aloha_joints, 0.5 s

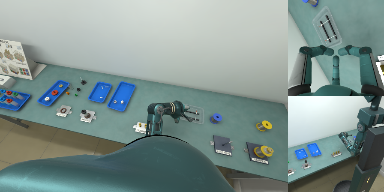R joints -12 0 114 -59 -76 -116, 476 -68 129, 35 -33 -88, -49 74 -47, 13, tips 0 -15 136, 13 7 136, -13 7 136. Torso joints 735. Base. Camera 96 24 817, 51 19 -84, 34 -94 0
[-0.209, -0.008, 1.984, -1.023, -1.329, -2.029, 0.09, 0.000, -0.015, 0.136, 0.013, 0.007, 0.136, -0.013, 0.007, 0.136, 0.735, 0.000, 0.000, 0.000]

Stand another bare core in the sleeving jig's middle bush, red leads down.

[-0.059, 0.203, 1.736, -0.885, -1.484, -1.884, 0.09, 0.000, -0.015, 0.136, 0.013, 0.007, 0.137, -0.012, 0.008, 0.136, 0.735, 0.000, 0.000, 0.000]
